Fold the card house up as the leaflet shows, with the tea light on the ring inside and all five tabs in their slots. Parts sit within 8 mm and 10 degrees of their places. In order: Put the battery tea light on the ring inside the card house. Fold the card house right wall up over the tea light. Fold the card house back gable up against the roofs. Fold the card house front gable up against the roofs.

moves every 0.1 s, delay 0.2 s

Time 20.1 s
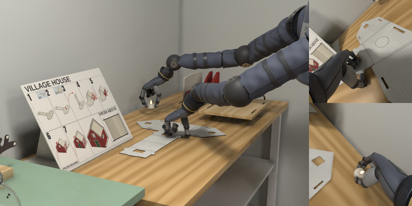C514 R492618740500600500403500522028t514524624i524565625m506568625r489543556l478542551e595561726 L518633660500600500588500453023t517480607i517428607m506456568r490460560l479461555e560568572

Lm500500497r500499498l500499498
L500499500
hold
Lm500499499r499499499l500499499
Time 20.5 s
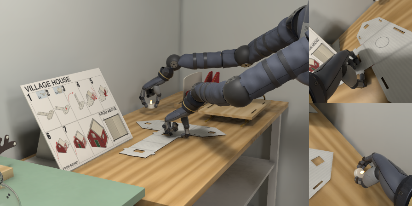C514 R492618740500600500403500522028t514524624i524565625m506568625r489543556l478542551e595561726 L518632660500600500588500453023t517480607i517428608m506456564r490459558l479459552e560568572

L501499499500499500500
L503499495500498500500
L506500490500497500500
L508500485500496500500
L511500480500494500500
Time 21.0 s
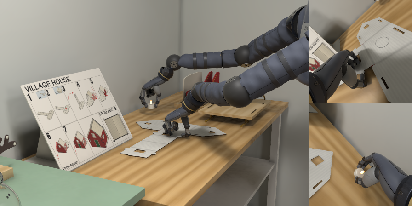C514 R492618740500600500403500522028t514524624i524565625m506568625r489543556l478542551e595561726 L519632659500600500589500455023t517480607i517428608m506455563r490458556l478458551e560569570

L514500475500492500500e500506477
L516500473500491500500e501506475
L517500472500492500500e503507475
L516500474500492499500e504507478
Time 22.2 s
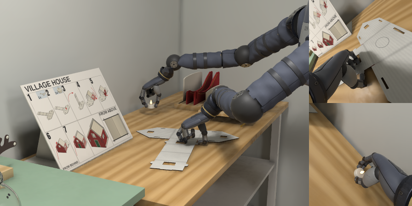C514 R492618740500600500403500522028t514524624i524565625m506568625r489543556l478542551e595561726 L532632637500600500597500477023t516480607i517428608m506455563r490458556l478458551e563575550

R501499498 Lt500496499i501505499
R503497495500499500500 Lt499500500i500501500
R506496489500498500500 Lt500502500i500498500
R509495480500496500500 Lt500503500i500497500
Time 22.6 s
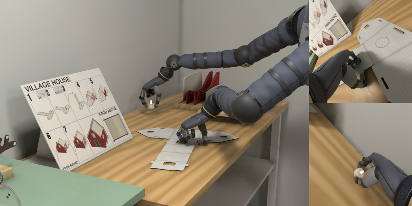C514 R493618740500600500402500522028t515523624i524565625m506568625r489543556l478542551e596561727 L532632637500600500597500477023t516480607i517428608m506455563r490458556l478458551e563575550

R513497470500494500500 Lt499504500i499494500m500500501
R517498463500493500500e517500510 Lt499505501i499494501m500501505r500501504l500500503
R520500457499492500500 L500498500m500502507l500501503
R521500455499491500500t500511498i500497499 L500495500t500502501m500502508l501502506
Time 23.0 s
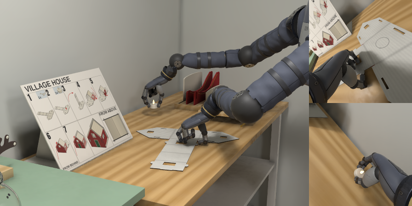C514 R497616730500600501401500515028t515523624i524565625m506568625r489543556l478542551e602561730 L532632637500600500597500477029t516483607i516424608m506455563r490458556l478458551e563575550

R521501454500491499500t500512498i499496499m500492498 L501491499m500500506r500501506l500501503
R522501454500491499500t500514497i499495499m500492497 L502487498m500499504l500500503
R522501455499491500500 L506485494500502502500l500500502
R523502455499491500500 L513485488501503504500r500500502
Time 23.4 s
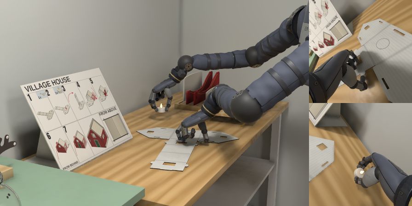C514 R505616712500600500400500504028t515523624i524565625m507568625r489543556l478542551e607562732 L532630637500600500597500477032t515486608i516421609m506457572r490459561l478460556e562574550

R523502454500491500500 L520488482501504506500m500500501
R522501454500491500500t500512497i500497499 L526492477501505508500l501500501e505500471
R522501455500491499500t500511498m499493498 L529495474501506509500e508500468
R523501456500491499500t500509498i500498499m499494498 L529496473501507510500l500501501e510501468
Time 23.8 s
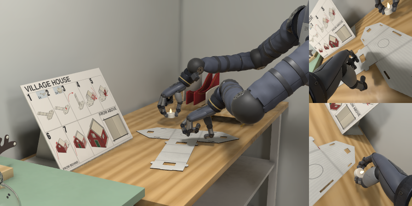C514 R515617693499600500400499490028t515524624i523565625m507568625r489543556l478542551e611565732 L537624632494600501596506473033t516486608i516421609m506456574r490460566l478460558e562574543

R522501459499492500500 L527498475501506509500l500501501e511502471
R518501465499493500500 L523501479501505507500e511502476
R514501474500494500500 L517504485501504505500e509502483
R509500482500496500500 L510506491500502503500
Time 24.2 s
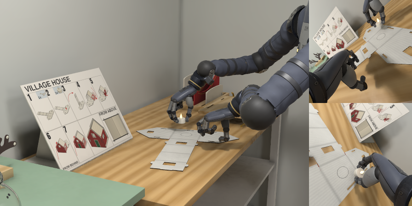C514 R524617674500600500403500478028t515523624i524565625m506568625r489543556l478542551e612568730 L548622621480598504591520465033t516486608i516421609m506456574r490460566l478461559e566574530

R505500490 L504505496500501501500
R502500496
L500501500
R500500500 L500500500
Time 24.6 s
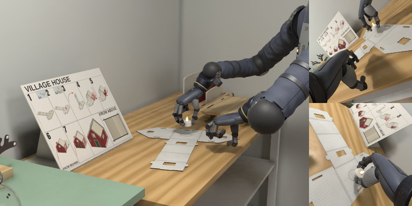C514 R529618665500600500404500472028t515523624i524565625m506568625r489543556l478542551e611571728 L553624616475597506589525461033t516486608i516421609m506456574r490460566l478461559e569575525

hold
Lt504498501i500497501m500500501
Lt527484504i500481505m499501515r500501507l501500501
Lt547463497i502461503m498471546r499493532l500499516
R500500500 Lt550444482i506446490m498419544r495453553l492478541
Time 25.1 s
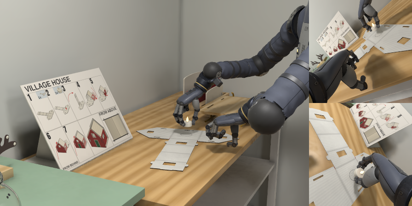C514 R529618665500600500404500472028t515523624i524565625m506568625r489543556l478542551e611571728 L553624616475597506589525461032t522483610i515416611m506457577r490460567l478461560e569575525

Lt527434468i509460488m499397516r493408534l481437537
Lt496441466i509475485m500421487r494407504l480420510
Rt499509498 Lt485463477i506490492l488441490
Lt489486492i503497497m500493494l496477488
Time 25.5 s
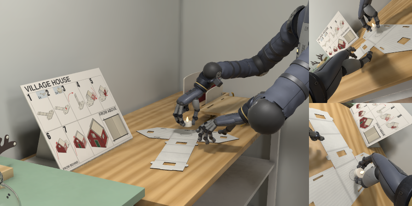C514 R529618665500600500404500472028t515523624i524565625m506568625r489543556l478542551e611571728 L553624617475597506589525461041t574423590i522364604m504370620r484397621l467424605e569575525

Lt494502506i502507507m500518511r501506504l501497498
Lt492512514i503515513m500575514r503554517l502519511
Lt483517517i502526519m501604477r506595491l512562506
Lt476519513i502521514m501582443r506588452l517578474
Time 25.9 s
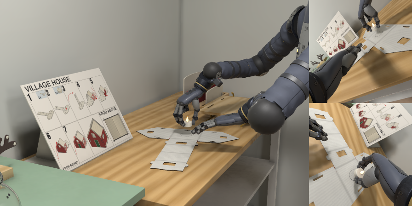C514 R529618665500600500404500472028t514523624i524565625m506568625r489543556l478542551e611571728 L553624617475597506589525461023t559400578i527362603m504363616r483366608l460384592e569575525

Lt481513509r504549443l513557453
Lt489505502i500508504l508521458
Lt497502500i500506503m500500492r501500489l503500482
Lt500502500r500499494l501499495
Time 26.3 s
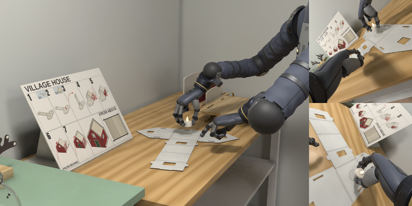C514 R529618665500600500404500472028t514523624i524565625m506568625r489543556l478542551e611571728 L553624617475597506589525461000t535420595i529385619m505460568r490463568l476464565e569575525

R500502500 Lt500503500i500502501r500499495
R500506500
R501511500 Lt499501500
R501515500
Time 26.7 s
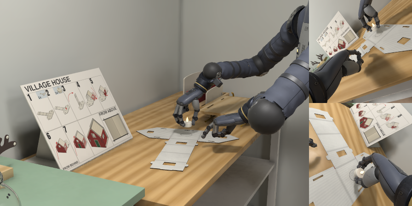C514 R529619665500600500404500472028t514523624i524565625m506568625r489543556l478542551e611571727 L553624617475597506589525461000t533422595i529390622m505460564r490462559l478463555e569575525

R501516500
R500513500
R500509500
R500506500
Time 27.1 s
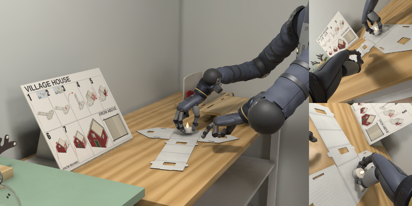C514 R529625665500600500404500472028t514523624i524565625m506568625r489543556l478542551e612573726 L553624617475597506589525461000t533422595i529390622m505460564r490462559l478463555e569575525

hold
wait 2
Rt500505499i500499500m500497499
Rt499500500i500499500m500499500
Rt500498500i500502500m500501500
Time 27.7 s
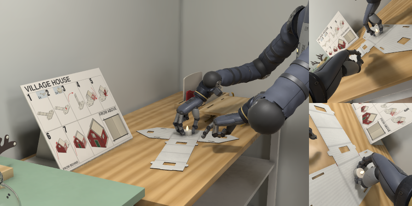C514 R529627665500600500404500472028t514523624i524565625m506568625r489543556l478542551e613574726 L553624617475597506589525461000t533422595i529390622m505460564r490462559l478463555e569575525

Rt500497500i500503500m500503500
Rt500497500i500505500m500504500
Rt500493500i500510500m500508500r500499502l500499501
Rt501487500i500517500m500514500r500498504l501497503
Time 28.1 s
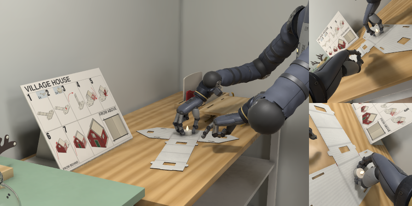C514 R529627665500600500404500472032t514521624i524567625m506569625r489543556l478542551e613574726 L553624617475597506589525461000t533422595i529390622m505460564r490462559l478463555e569575525

Rt501490500r500499503l501498505
Rm500508500r500499506
hold
Rt500499500r500499505l500501503
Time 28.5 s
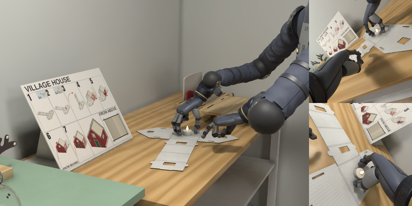C514 R529627665500600500404500472059t515509624i524584625m506584625r490541560l479539554e613574726 L553624617475597506589525461000t533422595i529390622m505460564r490462559l478463555e569575525

Rl500500503
Rl500500502
Rr500500501l500500502
R500496500l501500501
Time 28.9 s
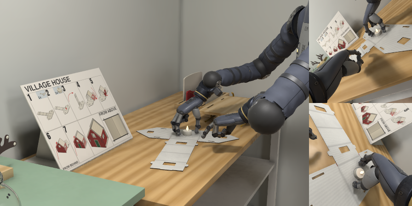C514 R529627665500600500404500472062t515508624i524585625m506585625r490540565l478539558e613574726 L553624617475597506589525461000t533422595i529390622m505460564r490462559l478463555e569575525

R500489500
R500480500
R500471500
R500469500
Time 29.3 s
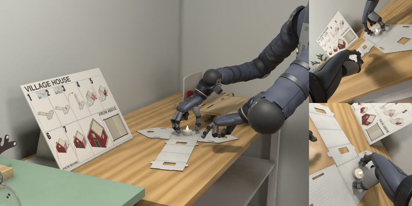C514 R529624665500600500404500472062t515508624i524585625m506585625r490540566l479539559e612573726 L553624617475597506589525461000t533422595i529390622m505460564r490462559l478463555e569575525

R501476500e494489505
R500485500
R500494500
hold
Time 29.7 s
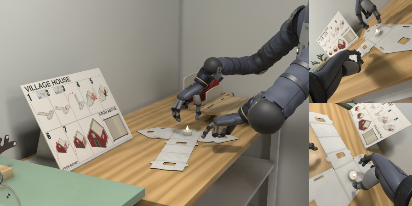C514 R529612665500600500404500472062t515508624i524585625m506585625r490540566l479539559e610569729 L553624616475597506589525461000t533422595i529390622m505460564r490462559l478463555e569575525

hold
Ri499501500
Rt500495501i498507501m499490498
Rt500488501i495514501m499467479
Rt501483499i494515499m500461461
Rt500485498i493513498m501472455
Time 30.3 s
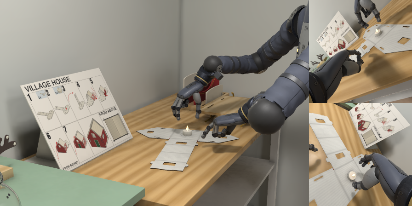C514 R529612665500600500404500472065t515503625i522593626m505572621r490540566l479539559e610568729 L553624617475597506589525461000t533422595i529390622m505460564r490462559l478463555e569575525

Rm501489470
hold
Rm500499495
hold
